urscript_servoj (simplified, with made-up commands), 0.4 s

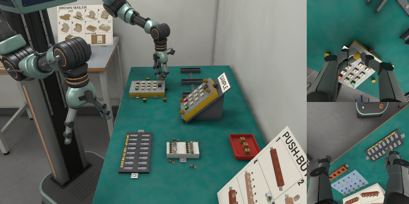R joints 14 -7 100 -7 -114 -91, 476 -203 202, 0 0 -100, 0 100 0, 126, tips 0 -75 146, 12 74 147, -12 74 147. L joints -21 36 102 34 -79 165, 309 404 64, 0 0 -100, 93 -37 0, 8, tips 0 14 145, 12 -10 146, -12 -13 147. Torso joints 889. Base. Camera 1031 -570 679, -53 66 -54, 79 61 -4
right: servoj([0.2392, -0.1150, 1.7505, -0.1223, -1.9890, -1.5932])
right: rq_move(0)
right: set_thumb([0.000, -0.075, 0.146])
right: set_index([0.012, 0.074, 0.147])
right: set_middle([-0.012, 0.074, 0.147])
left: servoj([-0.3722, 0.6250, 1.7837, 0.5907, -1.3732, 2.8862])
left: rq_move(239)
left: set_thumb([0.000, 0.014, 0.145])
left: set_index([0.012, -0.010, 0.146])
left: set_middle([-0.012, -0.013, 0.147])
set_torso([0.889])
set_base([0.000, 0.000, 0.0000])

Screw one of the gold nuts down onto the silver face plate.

left: servoj([-0.3698, 0.6085, 1.7630, 0.5741, -1.3536, 2.8724])
left: rq_move(255)
left: set_thumb([0.000, 0.007, 0.143])
left: set_index([0.012, -0.006, 0.145])
left: set_middle([-0.012, -0.007, 0.144])
set_base([0.000, 0.000, 0.0004])
